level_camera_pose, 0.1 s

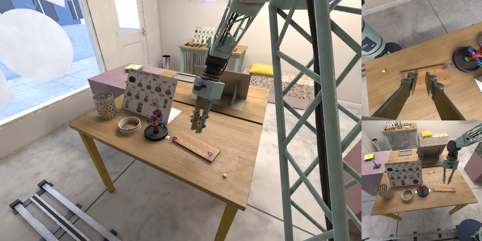R 82 508 632, -21 94 -26, -56 10 82, 27. Base. Camera 651, 0 59 80, 100 0 0
R520627408479594474444510582027 B500500500

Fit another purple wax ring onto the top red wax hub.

R534631402473590466430505571027
